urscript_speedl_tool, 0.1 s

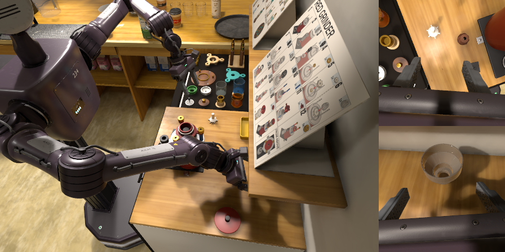R 171 743 399, 75 66 1, 2 0 -100, 110. L -40 658 786, 31 93 -21, -56 0 -83, 67. Base. Camera 856, -6 76 65, 100 7 0

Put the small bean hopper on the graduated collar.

speedl(in_tool([0.057, -0.001, 0.095, 0.01, 0.07, 0.02]), a=5) # right
rq_move(1) # right
speedl(in_tool([0.000, 0.000, 0.000, 0.00, 0.00, 0.00]), a=5) # left
rq_move(99) # left
set_base([0.000, 0.000, 0.00])
